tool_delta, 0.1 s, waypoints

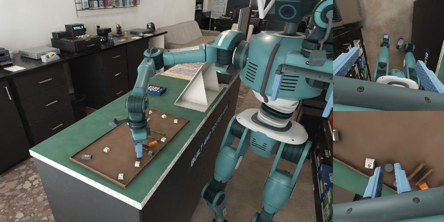R -98 550 679, 0 100 0, -30 0 95, 24. L 339 238 495, 0 100 0, -72 0 70, 110. Base. Camera 1440, 1 48 88, 100 -2 0

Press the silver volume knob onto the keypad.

R500501514 L500500500 B500500500
